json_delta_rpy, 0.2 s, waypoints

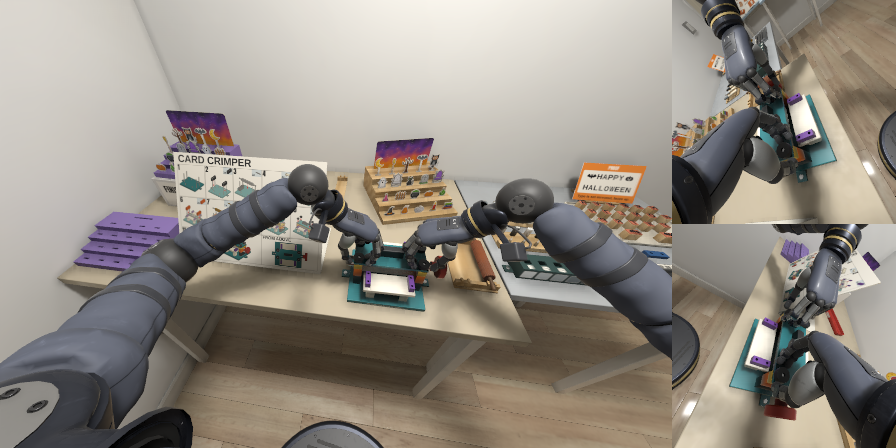R 489 -96 113, 0 0 -100, 11 99 0, 29, tips 15 25 123, 24 68 125, 7 69 125, -9 40 60, -21 39 54. L 470 52 110, 0 0 -100, -30 96 0, 29, tips 16 -24 124, 26 -68 125, 6 -69 125, -10 -40 62, -21 -39 57. Base. Camera 128 21 523, 72 18 -67, 25 -97 0

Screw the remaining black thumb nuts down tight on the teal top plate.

{"right": {"position": {"x": 2.1, "y": -1.1, "z": -2.3}, "rotation": {"roll": 0.2, "pitch": 0.2, "yaw": 0.1}, "grip": 0.32, "thumb": {"thumb_x": 0.0, "thumb_y": -0.9, "thumb_z": 1.0}, "index": {"index_x": 0.0, "index_y": 0.9, "index_z": 0.4}, "middle": {"middle_x": 0.0, "middle_y": 0.2, "middle_z": 0.1}, "ring": {"ring_x": -0.6, "ring_y": 0.6, "ring_z": 4.1}, "little": {"little_x": 0.0, "little_y": -0.9, "little_z": 2.3}}, "left": {"position": {"x": 8.0, "y": 0.7, "z": -0.1}, "rotation": {"roll": -0.1, "pitch": -0.3, "yaw": 1.2}, "grip": 0.32, "thumb": {"thumb_x": 0.2, "thumb_y": -0.4, "thumb_z": 0.0}, "index": {"index_x": -3.3, "index_y": -1.0, "index_z": -0.4}, "middle": {"middle_x": 0.0, "middle_y": -0.1, "middle_z": 0.3}, "ring": {"ring_x": 0.3, "ring_y": 0.0, "ring_z": 1.3}, "little": {"little_x": 0.4, "little_y": 0.0, "little_z": 0.2}}}
